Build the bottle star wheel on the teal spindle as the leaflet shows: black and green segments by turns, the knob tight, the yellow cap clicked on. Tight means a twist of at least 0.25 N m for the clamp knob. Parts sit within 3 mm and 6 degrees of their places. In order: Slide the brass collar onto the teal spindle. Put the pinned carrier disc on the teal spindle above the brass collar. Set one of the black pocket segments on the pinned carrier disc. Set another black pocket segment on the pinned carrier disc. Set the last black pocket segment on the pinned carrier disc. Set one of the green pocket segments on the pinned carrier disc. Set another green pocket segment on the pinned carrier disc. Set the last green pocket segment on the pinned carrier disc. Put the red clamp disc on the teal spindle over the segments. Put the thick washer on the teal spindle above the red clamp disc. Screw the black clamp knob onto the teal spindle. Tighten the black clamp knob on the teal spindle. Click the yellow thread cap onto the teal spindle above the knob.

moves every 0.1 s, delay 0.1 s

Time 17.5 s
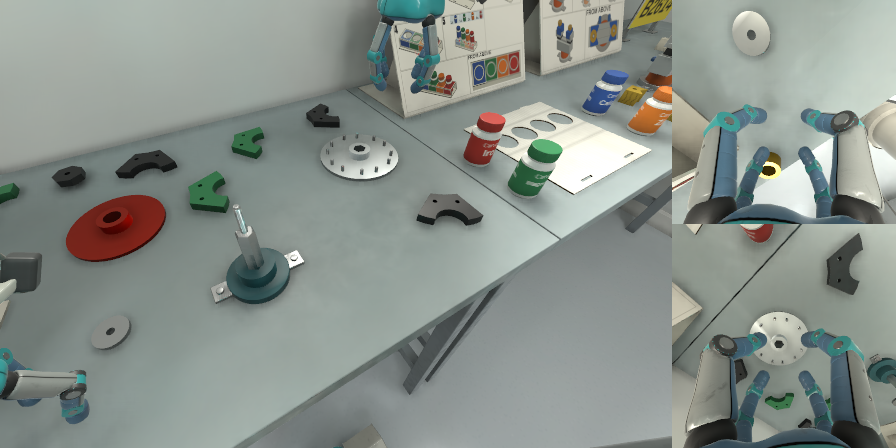C547 R524544366500600500417500444054t500466623i533500624m500534623r467500624e585489328 L439571260500600500586500551053t500533623i533500623m500467623r467500623e379487230 E471547

hold
hold
L497498493
L492498486
L487499477
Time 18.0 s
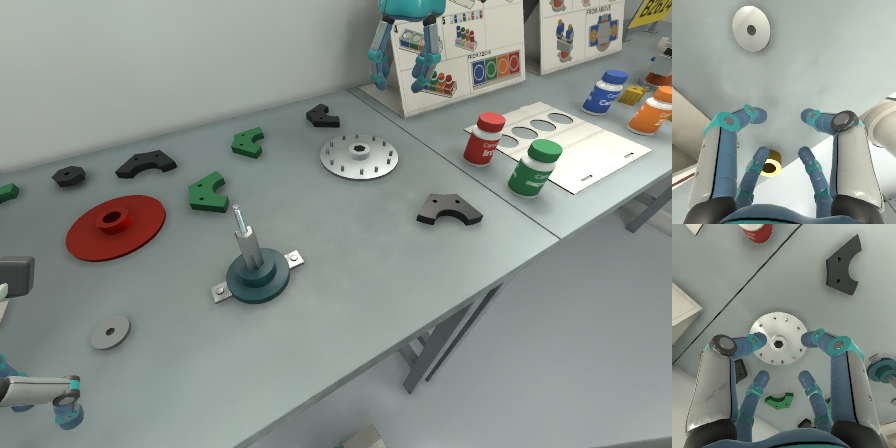C547 R524544366500600500417500444054t500466623i533500624m500534623r467500624e585489328 L438571258500600500586500551053t500533623i533500623m500467623r467500623e379487230 E471547

L483499471
L482499469
L484499471
L488499477
L493499486
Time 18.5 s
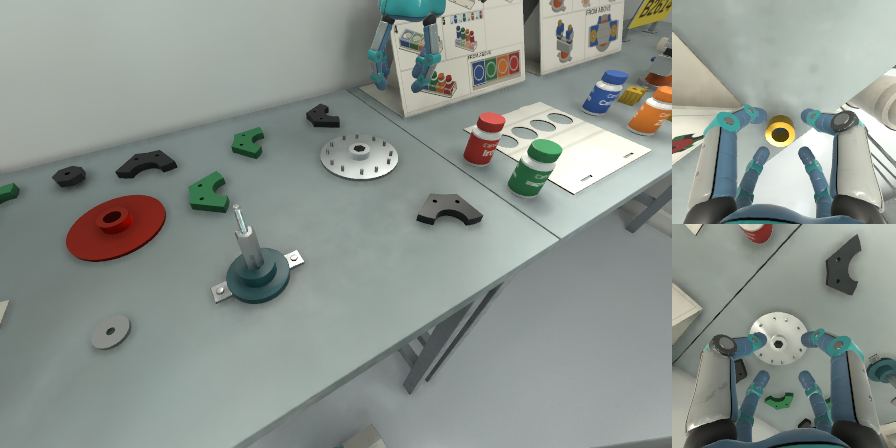C547 R524544366500600500417500444054t500466623i533500624m500534623r467500624e585489328 L429571243500600501586499551053t500533623i533500623m500467623r467500623e371485216 E471547

L497499493
hold
hold
hold
L500506500
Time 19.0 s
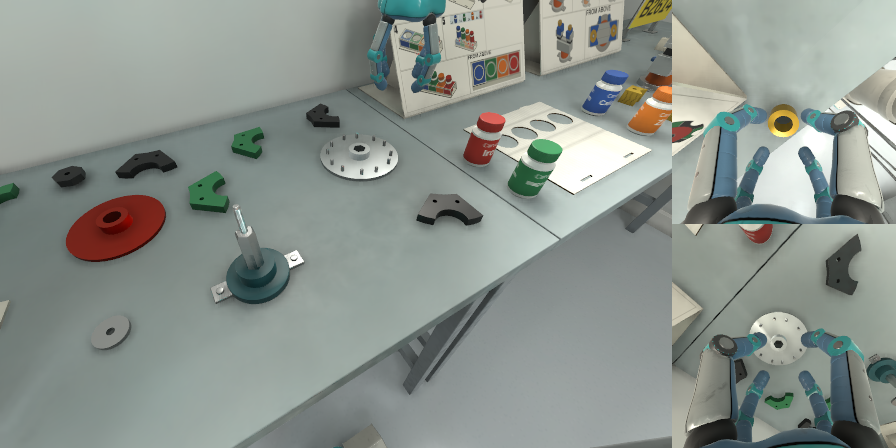C547 R524544366500600500417500444054t500466623i533500624m500534623r467500624e585489328 L428571241500600500586499551053t500533623i533500623m500467623r467500623e370484212 E471547

L499513500
L500515500
L500512500e503506504
R500499500 L500507499e502503503
hold
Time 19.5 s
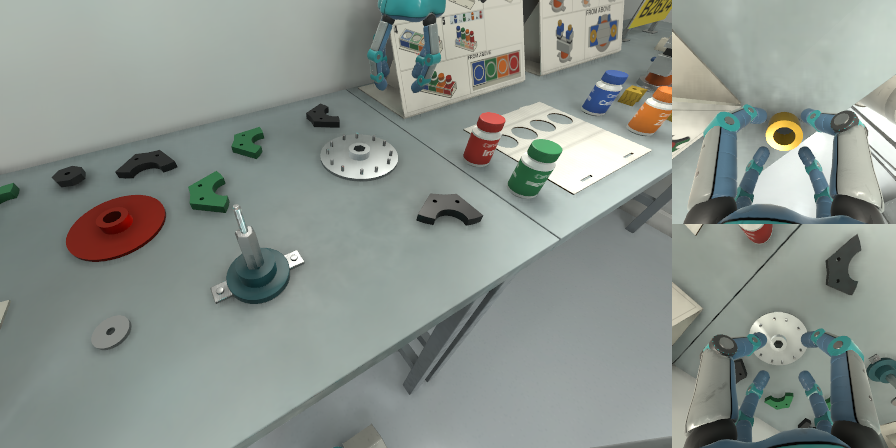C547 R524544366500600500417500444054t500466623i533500624m500534623r467500624e585489328 L427577241500600500586500551053t500533623i533500623m500467623r467500623e371487213 E471547

hold
Lt500496500i496500500m500504500r504500500
Lt500489500i489500500m500511500r511500500
Lt500496499i494500498m500506498r506500498
Lt500498500i497500500m500503500r503500500
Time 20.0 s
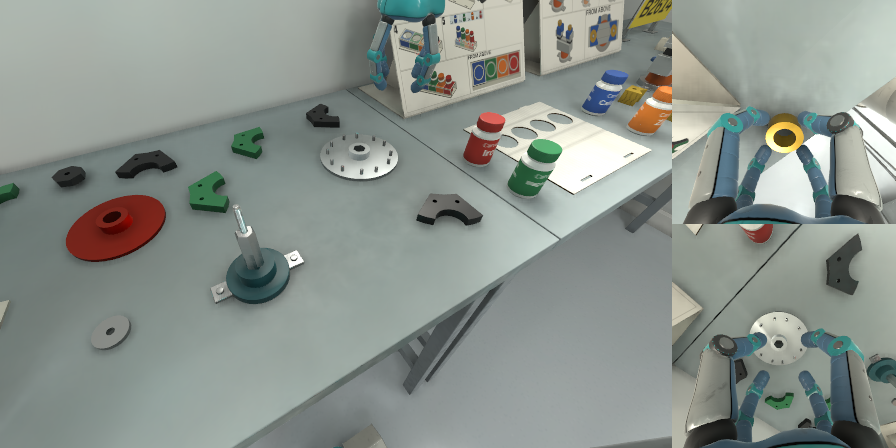C547 R523544366500600500417500444054t500466623i533500624m500534623r467500624e585489328 L427578241500600500586499551041t500527623i528500623m500472623r472500623e371488213 E471547

Lt500499500i499500500m500501500r501500500
Lt500493499i491500498m500509498r509500498
Lt500488496i483500494m500517494r517500494
Lt500486494i481500491m500519491r520500491
Li482500492m500518492
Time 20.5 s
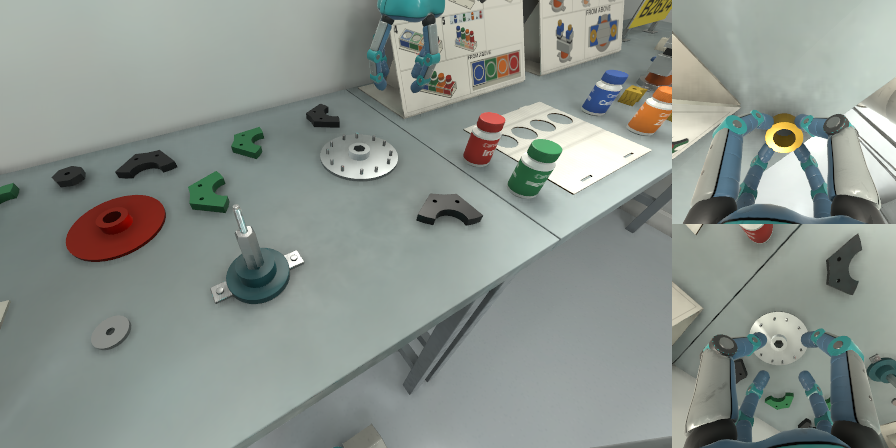C547 R523544366500600500417500444054t500466623i533500624m500534623r467500624e585489328 L427578241500600500586499551035t500525623i524500622m500476622r476500623e371488213 E471547

Lt500488495r518500492
hold
hold
L501488500
L502476502500499500500
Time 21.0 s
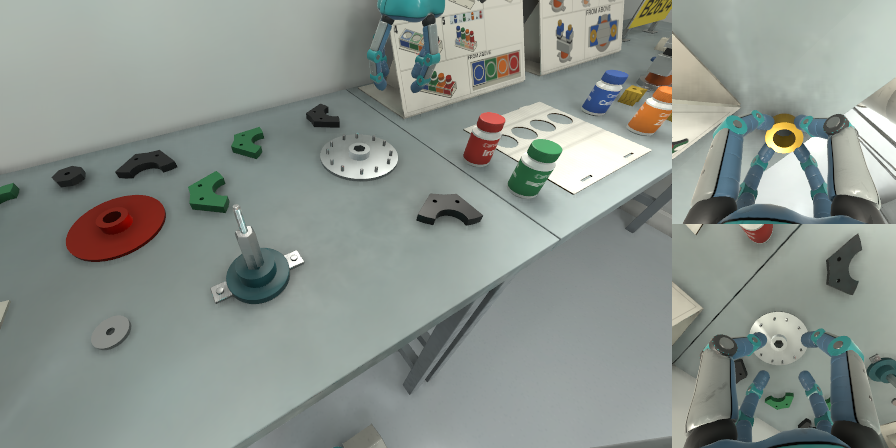C547 R523544366500600500417500444054t500466623i533500624m500534623r467500624e585489328 L427577241500600500586500551034t500524622i523500622m500477622r476500622e371488213 E471547

L510469512500497500500
L518467523500496501500
L525468532499495501500
L528470536499494500500e518491540
L529472538500494500500e519490539
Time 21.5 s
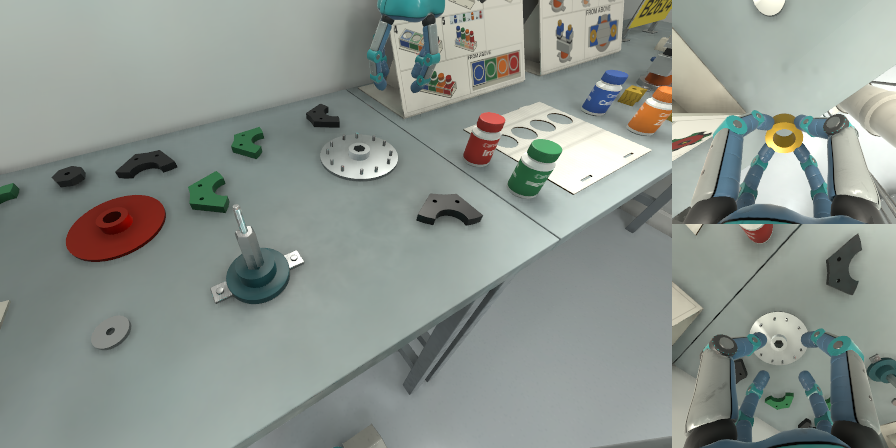C547 R523544366500600500417500444054t500466623i533500624m500534623r467500624e585489328 L436561252500600500582500557034t500524622i523500622m500477622r476500622e373482222 E471547

L529472538501494500500e522490537
L529473538500494500500
L529474539500494500500
L530478540501494500500
L532482540501494500500
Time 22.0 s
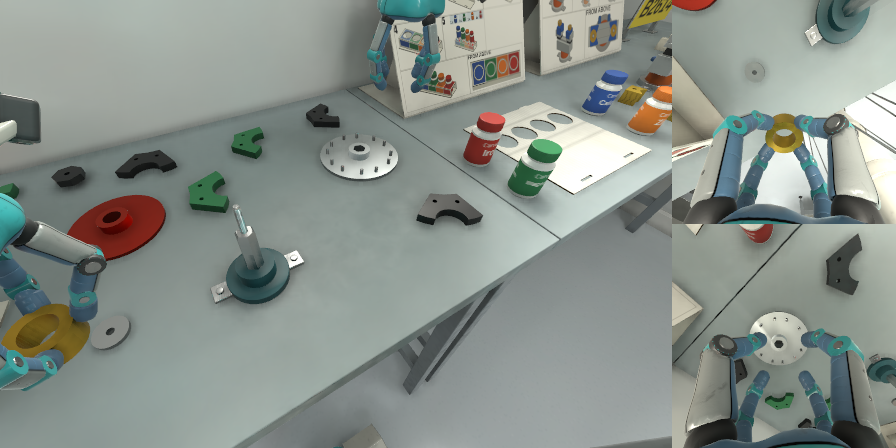C547 R523544366500600500417500444054t500466623i533500624m500534623r467500624e585489328 L452548274500600500575500566034t500524622i523500622m500477622r476500622e386477243 E471547

L532487541500494500500
L532491542500493500500
L531495541501494500500
L529497537501495499500
L522498528501496499500
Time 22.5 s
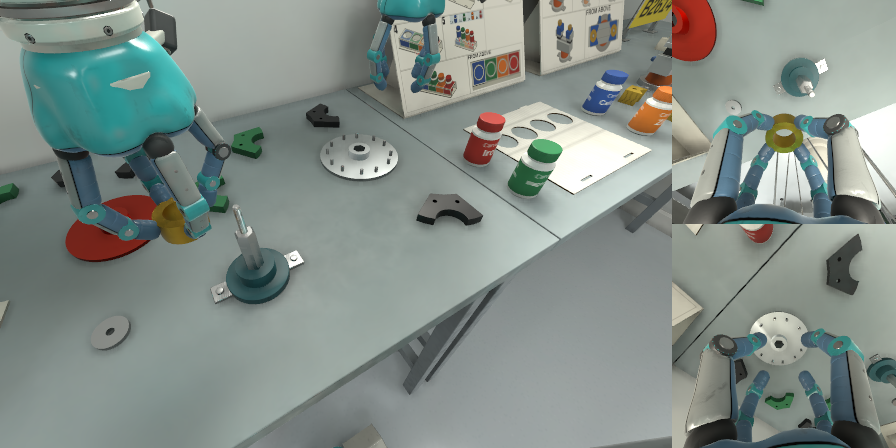C547 R523544366500600500417500444054t500466623i533500624m500534623r467500624e585489328 L469543296500600499567501574034t500524622i523500622m500477622r476500622e406476258 E471547

L515498519501497500500
L508498509
hold
hold
hold
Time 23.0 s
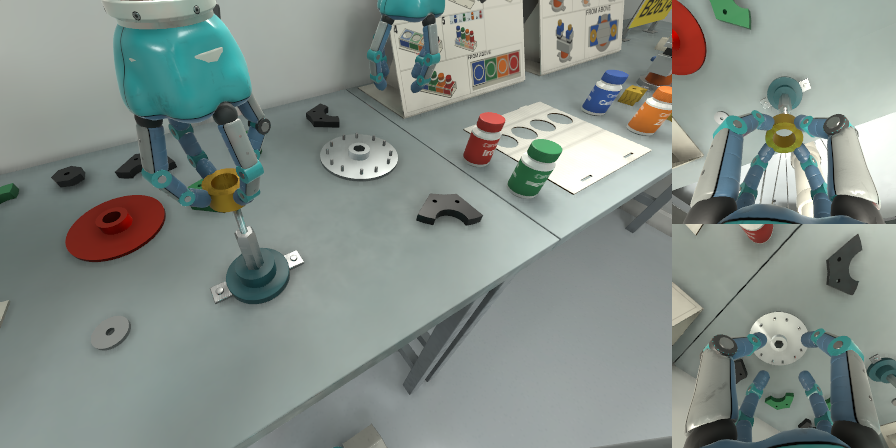C547 R523544366500600500417500444054t500466623i533500624m500534623r467500624e585489328 L474543304500600500565500576034t500524622i523500622m500477622r476500622e416477262 E471547

hold
L501507500
L501515500
L501518500
L501519500
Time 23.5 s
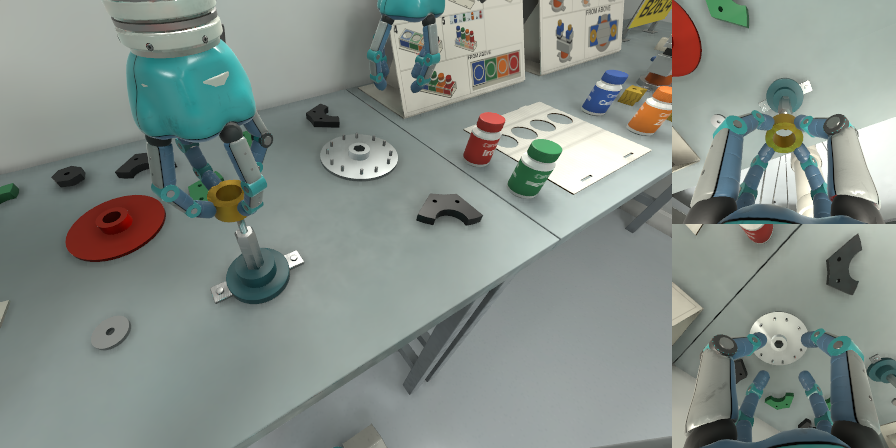C547 R523544366500600500417500444054t500466623i533500624m500534623r467500624e585489328 L474548304500600500565500576034t500524622i523500622m500477622r476500622e417479262 E471547

L501517499
L501514499
L500510499
L501507499
L501507499
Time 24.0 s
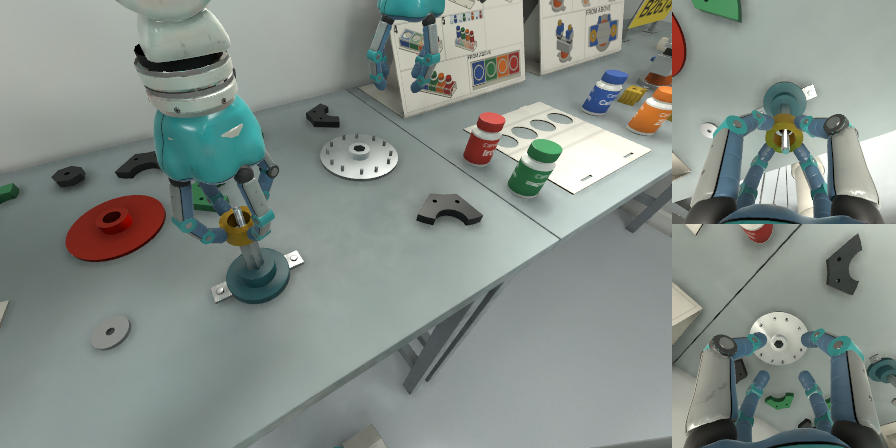C547 R523544366500600500417500444054t500466623i533500624m500534623r467500624e585489328 L475556304500600500565500576034t500524622i523500622m500477622r476500622e419484262 E471547

L500509499
L500513499
L500516499
L500516499
L500515499
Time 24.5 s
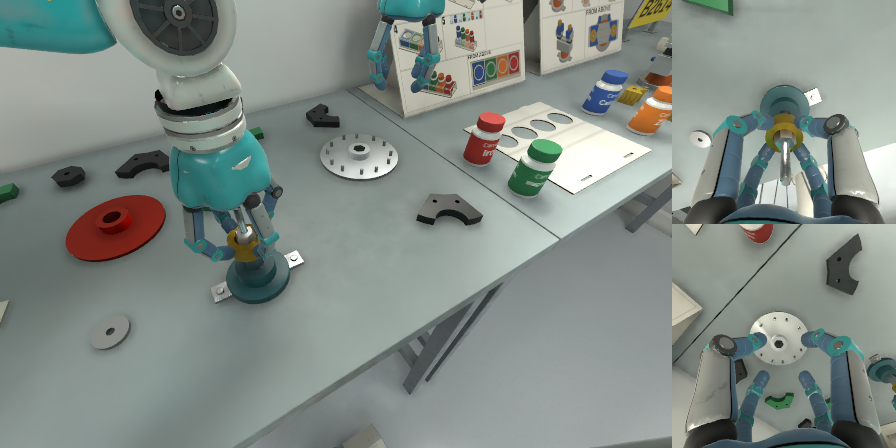C547 R523544366500600500417500444054t500466623i533500624m500534623r467500624e585489328 L475564304500600500564500576034t500524622i523500622m500477622r476500622e420488261 E471547

L501512499
L501508499
L500503499
hold
hold
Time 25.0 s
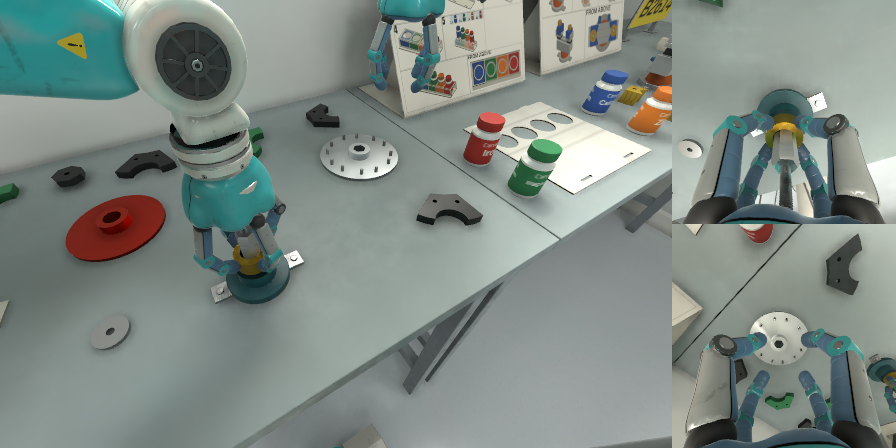C547 R523544366500600500417500444054t500466623i533500624m500534623r467500624e585489328 L475569304500600500565500576034t500524622i523500622m500477622r476500622e422492260 E471547

R496507500 Lt500491497i487501495m500513495r513501495
R491518503 Lt500497499i495500499m500504499r505500499
R485530505 Lt500501500i501500500m500499500r499500500
R481538507 Lt500502500i502500500m500498500r498500500
R480542507 Lt500503500i503500500m500497500r497500500
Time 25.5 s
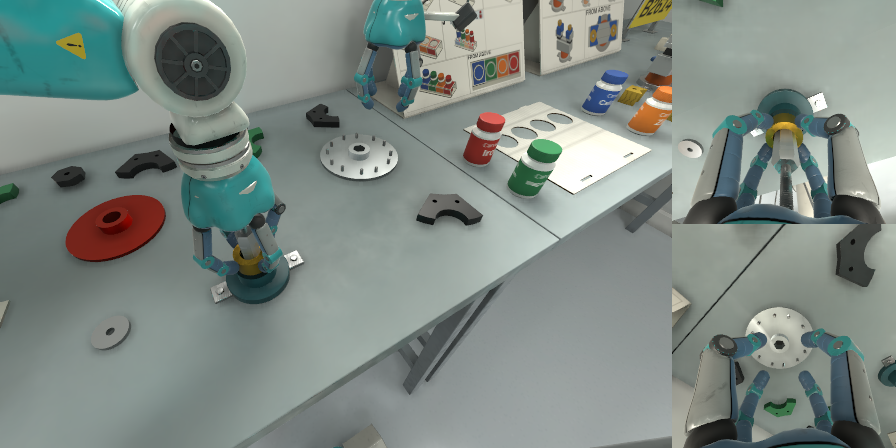C547 R519554368500600500417500444054t500466623i534500624m500534623r466500624e580493328 L475569304500600500565500576037t500526623i525500623m500475623r475500623e422492260 E471547

R481539507 L501496499t500504500i504500500m500496500r496500500
R486529504 L501488499i504500500m500496500
R491519503 L500478499t500503500i504500500m500496500r497500500
R496509501 L500465500r497500500
L500455499
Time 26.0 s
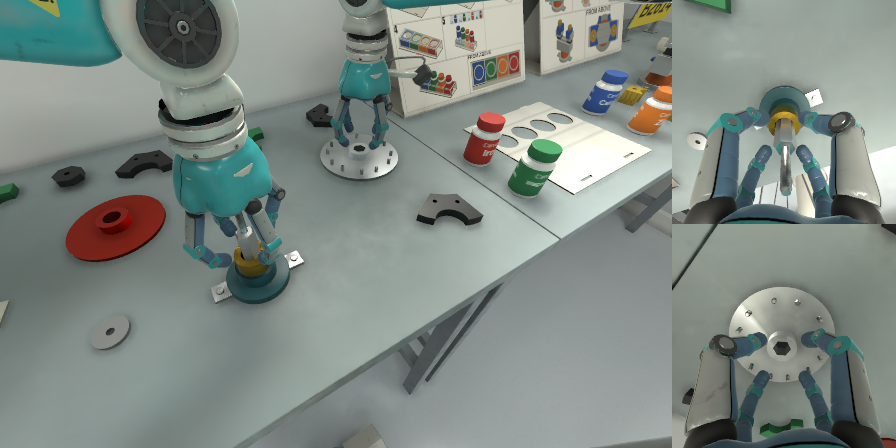C547 R511571371500600500417500444054t500466623i534500624m500534623r466500624e565501326 L475563304500600500565500576047t500530623i530500623m500470623r470500623e421489261 E471547

R500498499 L499451495500501500500t500501500i501500500m500499500
R500498499500499500500 L495456489500504500500
L487476476499510500500m500499500
R500498499 L479496463499516500500i501500500
L476506456500518500500
